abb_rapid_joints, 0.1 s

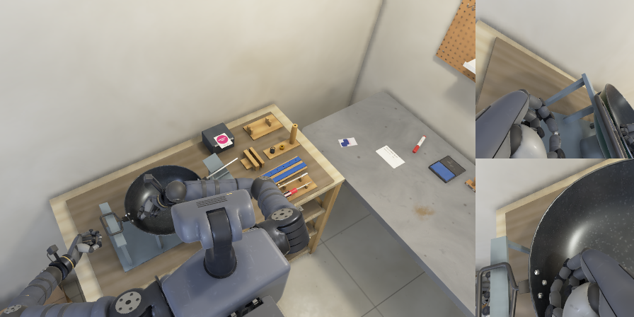R joints 51 21 -69 100 44 -63 120, 512 94 187, -11 83 -55, 77 -27 -58, 0, tips 17 40 106, 20 51 108, 6 43 70, -10 40 62, -21 40 56. L joints 66 58 -113 76 26 40 136, 534 236 138, -9 -98 -19, -96 4 27, 0, tips 17 -36 106, 19 -55 108, 6 -44 68, -10 -41 61, -22 -40 55. Torso joints 775. Base. Camera -295 183 1478, 52 -34 -78, -52 -85 2
T_ROB_R: MoveAbsJ [51.2,21.4,-69.2,100.3,44.0,-62.6,120.2], vmax, fine, tool0;
T_ROB_R: g_MoveTo 0.0;
T_ROB_R: Set_thumb [17.3,39.5,105.9];
T_ROB_R: Set_index [19.6,50.8,107.7];
T_ROB_R: Set_middle [6.3,43.4,69.8];
T_ROB_R: Set_ring [-10.0,40.4,62.1];
T_ROB_R: Set_little [-21.3,39.5,56.2];
T_ROB_L: MoveAbsJ [66.1,58.4,-113.4,76.3,26.5,39.8,136.0], vmax, fine, tool0;
T_ROB_L: g_MoveTo 0.0;
T_ROB_L: Set_thumb [17.4,-36.3,105.7];
T_ROB_L: Set_index [19.4,-55.4,108.0];
T_ROB_L: Set_middle [6.3,-43.6,67.9];
T_ROB_L: Set_ring [-9.8,-40.8,60.6];
T_ROB_L: Set_little [-21.5,-40.2,54.9];
Set_torso [775.4];
Set_base [0.0,0.0,0.0];

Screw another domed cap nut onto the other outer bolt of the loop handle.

T_ROB_R: MoveAbsJ [50.9,20.6,-69.5,99.9,43.1,-62.5,120.6], vmax, fine, tool0;
T_ROB_R: Set_thumb [17.5,41.1,105.2];
T_ROB_R: Set_index [19.4,49.4,106.8];
T_ROB_R: Set_middle [6.3,43.3,68.7];
T_ROB_R: Set_ring [-10.0,41.0,60.9];
T_ROB_R: Set_little [-20.9,39.3,56.1];
T_ROB_L: MoveAbsJ [59.6,53.6,-108.3,73.9,32.5,43.9,133.2], vmax, fine, tool0;
T_ROB_L: g_MoveTo 0.1;
T_ROB_L: Set_thumb [17.6,-38.3,104.9];
T_ROB_L: Set_index [18.8,-53.8,107.2];
T_ROB_L: Set_middle [6.2,-43.6,68.6];
T_ROB_L: Set_ring [-9.9,-40.9,60.5];
T_ROB_L: Set_little [-21.3,-40.2,54.9];
